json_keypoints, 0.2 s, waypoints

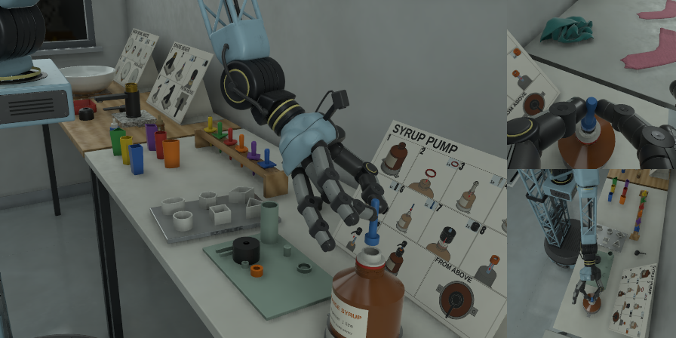R 512 -673 244, 33 -77 -55, -92 -40 1, 6, tips 0 -17 175, 30 95 176, 0 13 178, -30 95 177. Camera 40 -1246 576, 41 84 -36, 90 -44 0
{"arm": {"points": [472.0, -580.7, 310.7, 523.6, -667.3, 244.3, 499.7, -677.9, 244.6], "thumb": [0.0, -16.5, 175.3], "index": [30.3, 94.7, 176.0], "middle": [0.0, 12.9, 177.9], "ring": [-30.3, 95.0, 176.5]}}

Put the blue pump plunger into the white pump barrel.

{"arm": {"points": [474.0, -580.5, 299.3, 521.7, -669.1, 233.1, 503.4, -677.1, 233.7], "thumb": [0.0, -5.9, 171.1], "index": [30.3, 94.3, 176.1], "middle": [0.0, -3.5, 170.5], "ring": [-30.3, 94.9, 176.6]}}
